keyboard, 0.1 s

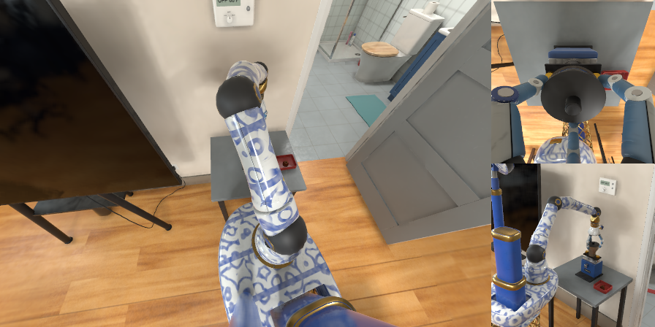R 45 565 608, 0 100 -1, 92 0 -38, 85, tips 0 -50 146, 43 25 146, -44 26 146. Base. Camera 1476, 0 83 56, 100 0 0

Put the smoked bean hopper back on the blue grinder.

> f2 x15
